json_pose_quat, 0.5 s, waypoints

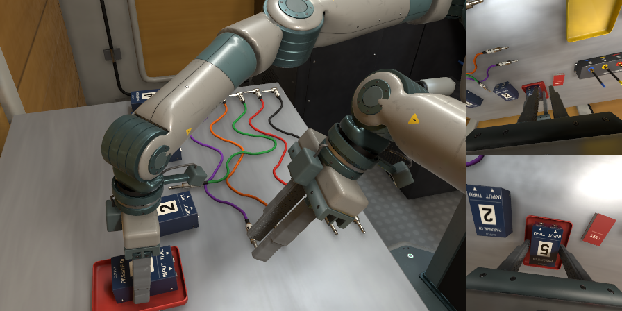R 833 -31 31, 14 -2 -99, 12 99 0, 78. L 661 67 142, 55 -12 -83, 22 98 0, 26. Camera 838 404 610, -29 -72 -63, -93 37 0
{"right": {"position": [0.833, -0.031, 0.031], "rotation": [0.069, 0.061, 0.996, -0.004], "gripper": 0.078}, "left": {"position": [0.661, 0.067, 0.142], "rotation": [0.292, 0.106, 0.950, -0.033], "gripper": 0.026}}

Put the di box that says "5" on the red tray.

{"right": {"position": [0.833, -0.031, 0.052], "rotation": [0.069, 0.061, 0.996, -0.003]}, "left": {"rotation": [0.293, 0.106, 0.950, -0.033]}}
